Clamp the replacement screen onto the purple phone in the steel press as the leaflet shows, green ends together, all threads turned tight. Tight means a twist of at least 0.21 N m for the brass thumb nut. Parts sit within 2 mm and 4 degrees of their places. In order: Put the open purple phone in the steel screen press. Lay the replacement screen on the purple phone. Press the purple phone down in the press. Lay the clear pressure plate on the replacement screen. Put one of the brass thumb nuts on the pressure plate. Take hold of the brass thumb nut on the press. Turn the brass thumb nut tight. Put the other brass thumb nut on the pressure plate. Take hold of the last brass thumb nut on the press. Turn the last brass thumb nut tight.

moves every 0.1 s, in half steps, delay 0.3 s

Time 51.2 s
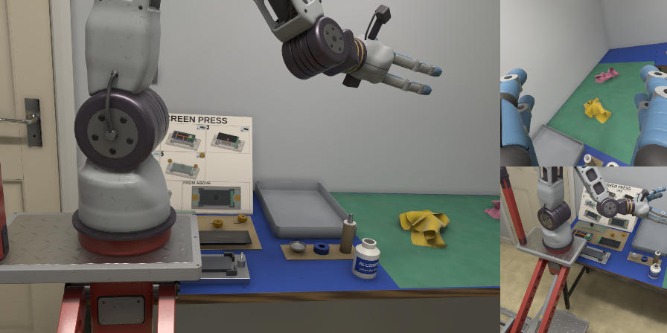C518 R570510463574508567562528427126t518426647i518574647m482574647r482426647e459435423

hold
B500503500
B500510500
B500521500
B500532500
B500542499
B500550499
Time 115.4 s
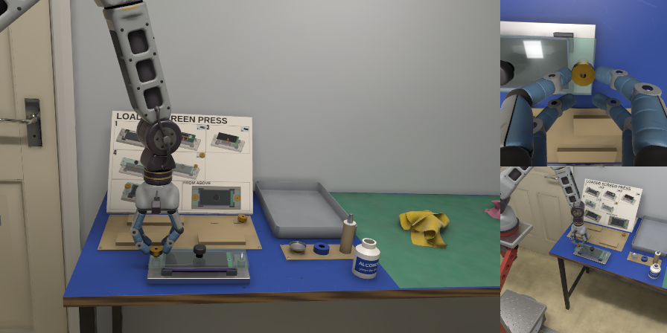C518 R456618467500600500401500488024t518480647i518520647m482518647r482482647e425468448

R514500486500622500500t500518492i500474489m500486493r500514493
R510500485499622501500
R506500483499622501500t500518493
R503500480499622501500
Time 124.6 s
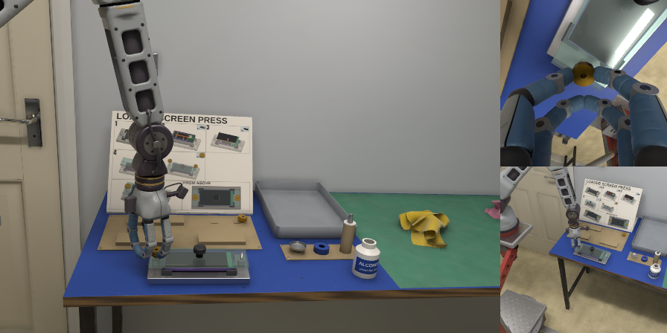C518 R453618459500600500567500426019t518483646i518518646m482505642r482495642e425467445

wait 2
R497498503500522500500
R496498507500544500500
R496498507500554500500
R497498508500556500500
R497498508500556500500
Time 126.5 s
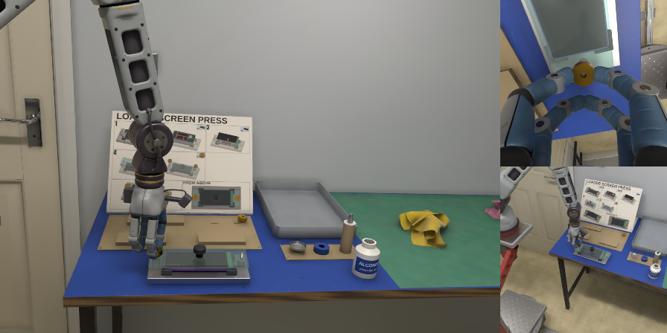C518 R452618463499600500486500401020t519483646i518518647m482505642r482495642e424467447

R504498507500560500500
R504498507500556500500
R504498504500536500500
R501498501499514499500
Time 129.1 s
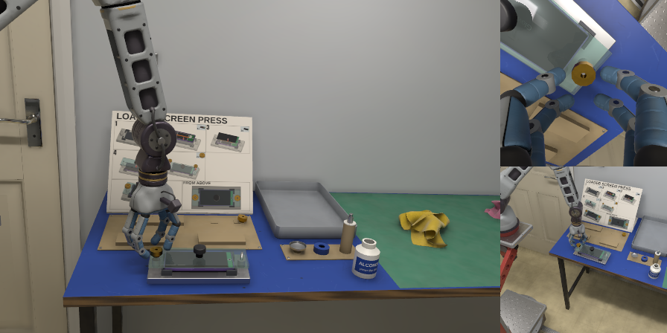C518 R453618465499600500432500427040t519472647i518527647m482522646r482478646e424467448

hold
R500490503500498500500i500499500
R503472506500494500500
R515460519500478500500
R536460543500450500500
R552472563500426500500
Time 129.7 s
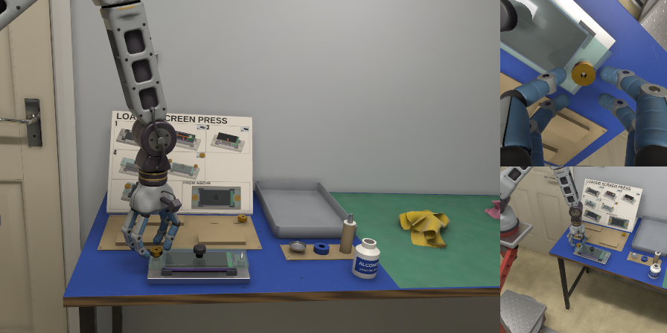C518 R453618465499600500432500427038t518473647i518527647m482526646r482473647e424467448

R562486573500412500500
R565498579500406500500
R566502581500404500500
R565502579501406499500
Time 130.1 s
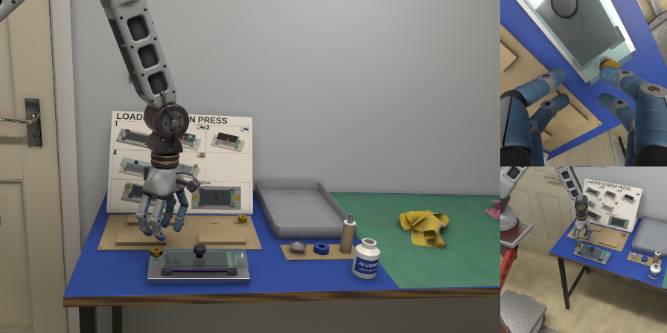C518 R461609476500600500467500406038t518473647i518527647m482526646r482473647e421466451

R565502579501406499500
R565502579503404500500
R566502581501404501500
R565502579501406499500
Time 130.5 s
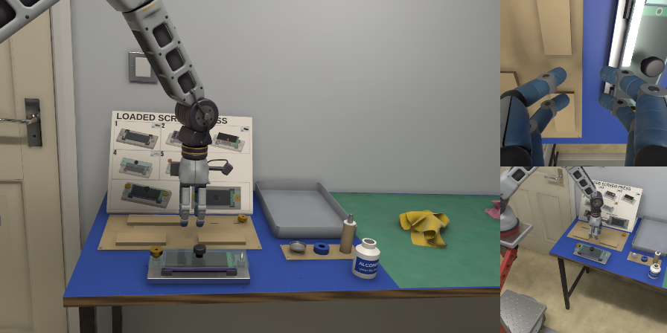C518 R475610492500600499535499406038t518473647i518527647m482526646r482473647e426476458

R565504579501406499500
R565504579501406499500
R566508581501406499500
R559516573501412499500
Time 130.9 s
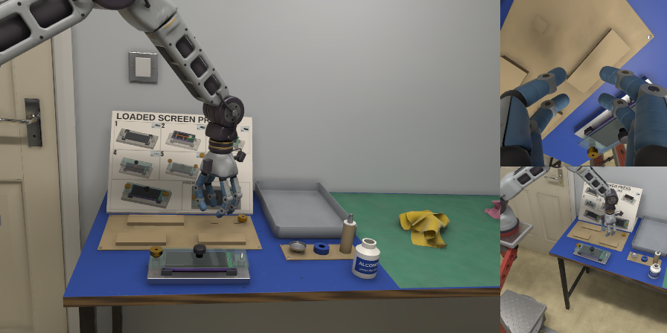C518 R489610509500600500587500451038t518473647i518526647m482526646r482473647e432489466

R550534560500426500500
R536544543500448500500
R519544523501474499500
R507532507503490500500
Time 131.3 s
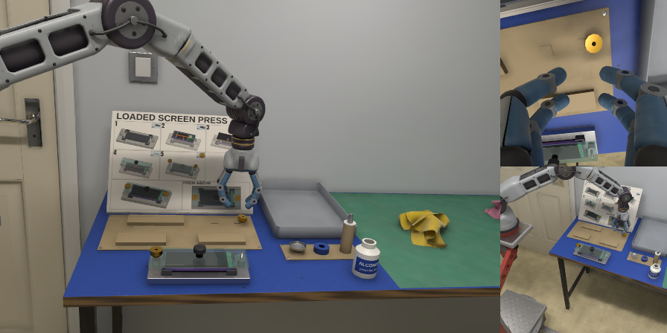C518 R500612524500600500600500508038t518473647i518526647m482526646r482473647e436503472

R501516501
hold
hold
hold
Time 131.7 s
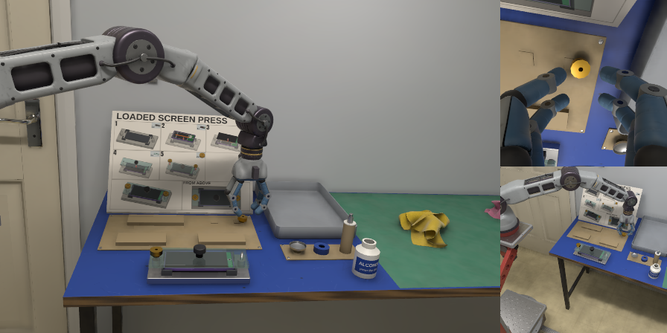C518 R505620530500600500595500532038t518473647i518526647m482526646r482473647e439518475

R499514496
R497528489500502500500
R497534489
R499528496
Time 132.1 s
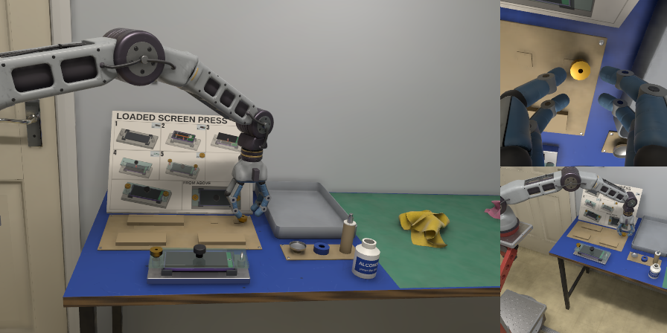C518 R505621530500600500595500532038t518473647i518526647m482526646r482473647e439519475

R499520499
hold
hold
hold
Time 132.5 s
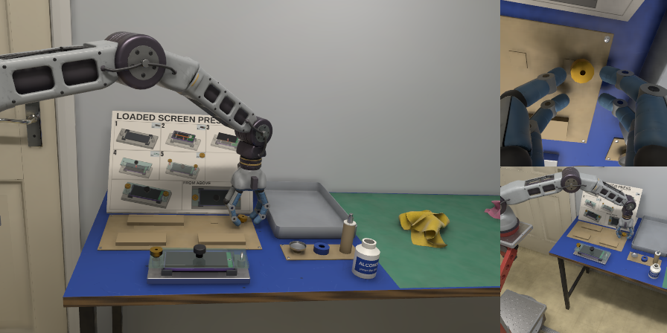C518 R505627528500600500595500532038t518473647i518526647m482526646r482473647e440521475

R499500501t500504500i500496500m500498501r500504500
Rt500507500i500493500m500494501r500507500
R499502501t500510500i500490500m500491500r500510500
Rt500501500i500495500r500506500
R501502501i500499500m500494500r500506500
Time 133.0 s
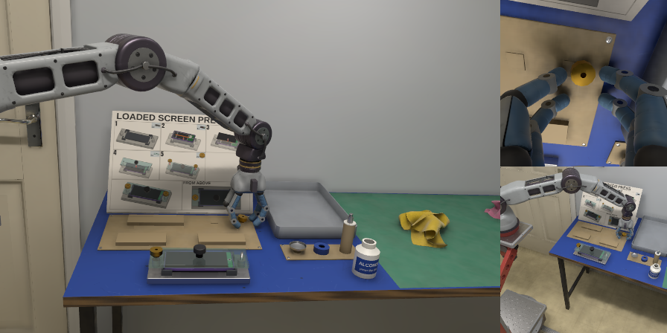C518 R504627528500600500595500532032t518476647i518524647m482525647r482476647e440521475

Rt500503499i500498500m500499500r500502500
Rt500510497i500490497m500492497r500509497
Rm500493497
Rr500506497
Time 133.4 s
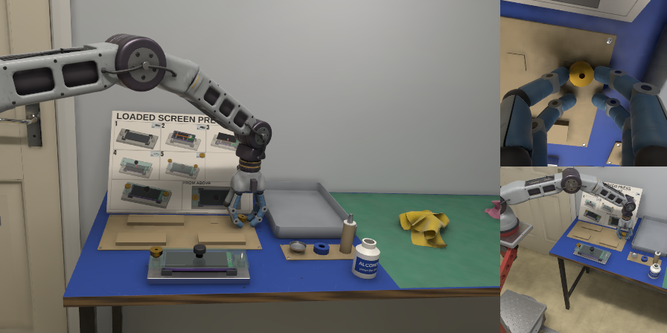C518 R504627528500600500595500532027t518476647i518519647m482517647r482484647e440521475

R500496500i500491497m500497499r500503499
R500476500t500509498i500489496m500497499r500503499
R501450499499496499500t500510497i500488495m500496498r500504498
R500426489500480500500t500511497i500486495m500495498r500505498
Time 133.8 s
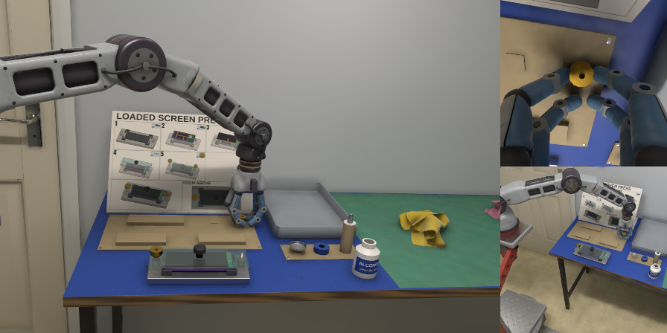C518 R504627528500600500595500532022t518479647i518517646m482510644r482491644e440521475

R496418476500460500500t500512496i500484494m500495498r500505498
R497438456500430500500t500513496i500483494m500494498r500506498
R496472443500404500500t500514495i500482493m500494498r500506497
R497492433499394501500t500515495i500480492m500493497r500507497
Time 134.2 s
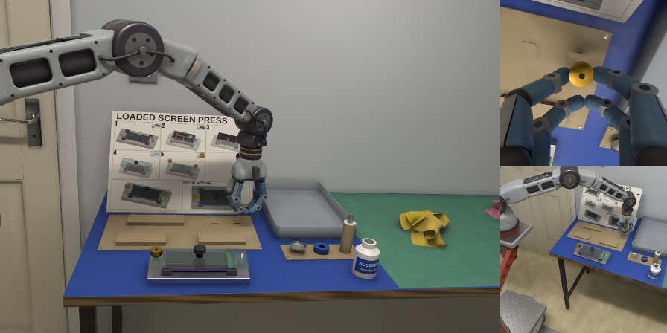C518 R504614526500600500589500545022t518479647i518517646m482507643r482494643e438510473

R496496435499392501500t500516494i500479491m500492496r500508496
R496500435499390501500i500478491m500490496r500510496
R496500435501390501500t500517493i500477490m500489495r500511495
R496500435501392501500t500518493i500475489m500488494r500512494
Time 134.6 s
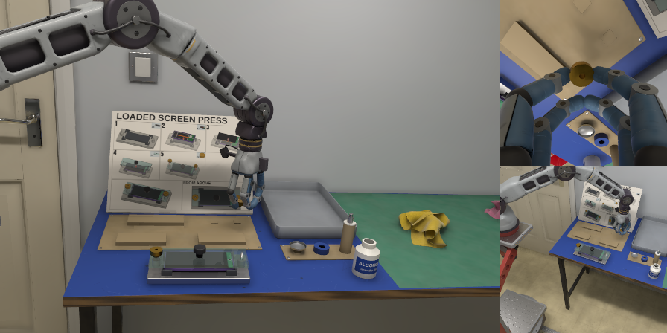C518 R504610515500600500545500589021t518480647i518517646m482507643r482495643e437500468

R496498435500392500500
R496498435500390500500t500520492i500473488m500486493r500514493
R496500435500390500500
R497500436500390500500
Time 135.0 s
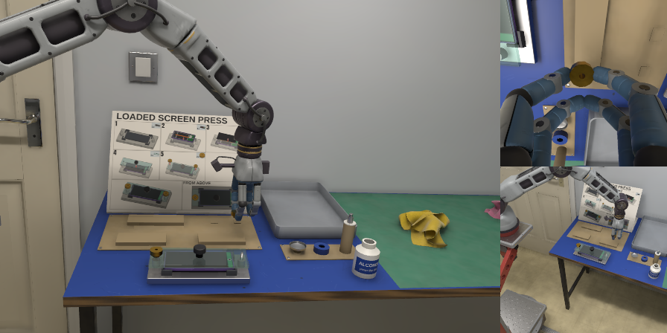C518 R503610499500600500458500591021t518480647i518517646m482506643r482495643e438491459

R496500438497392500500
R496500438499396499500
R496504443500406500500
R498510458499430501500
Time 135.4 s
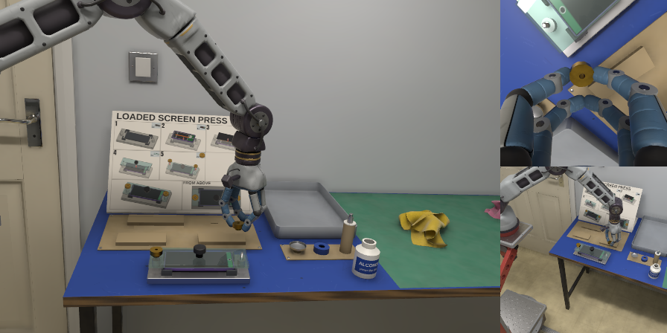C518 R502610487500600500409500542020t518480647i518516646m482506643r482495643e438487453

R499516476499456501500
R499512490500478500500
R499504496
hold
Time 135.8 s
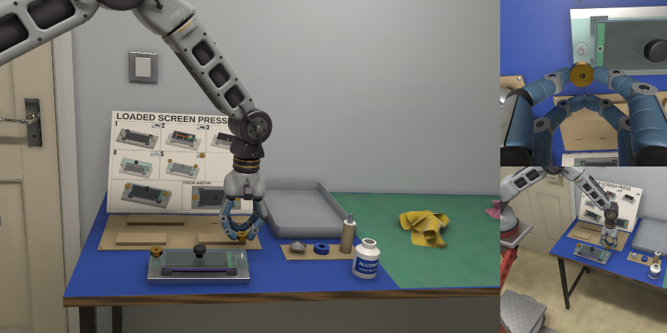C518 R501612476500600500402500481020t518480647i518516646m482506643r482495643e440484447

hold
R503502497498502504500
R504504493498504507500
R504508490500506511500
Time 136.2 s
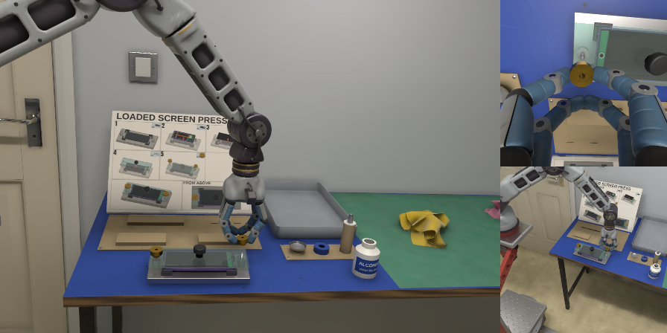C518 R501613476500600500402500478020t518480647i518516646m482506643r482495643e440484447

R503508489498506513500
R503508489498506513500
R503506492500504508500
R503504494
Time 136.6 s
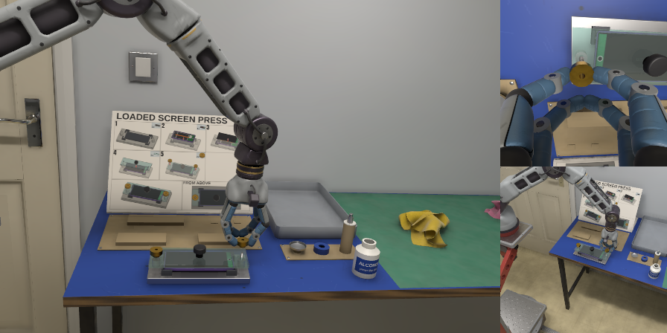C518 R502614474493600499402493482020t518480647i518516646m482506643r482495643e442488446

R500500497499500501500
R500498500
hold
hold
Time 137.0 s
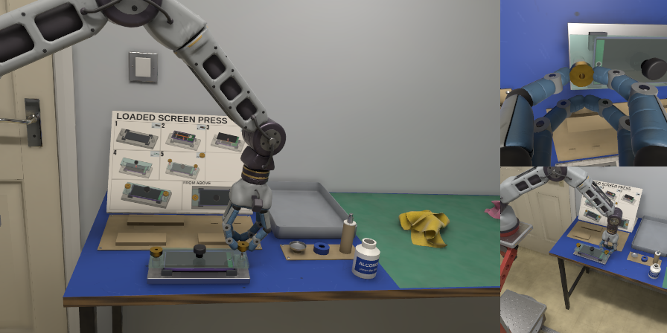C518 R502615472489599499402489484020t518480647i518516646m482506643r482495643e444490446

hold
R500502500
R500504500
R500506500
R500508500
R500510500
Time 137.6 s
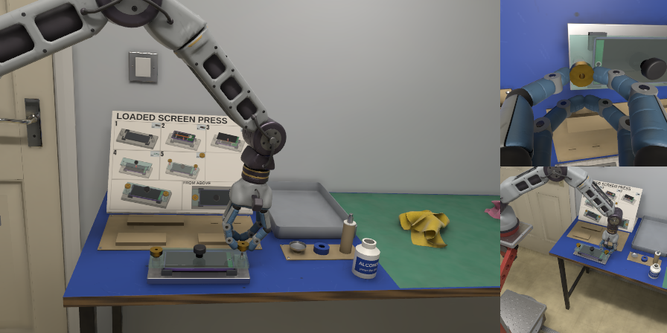C518 R502615473489599498402489484020t518480647i518516646m482506643r482495643e444490446

R499512499
R499512499
R500510500
R500500500
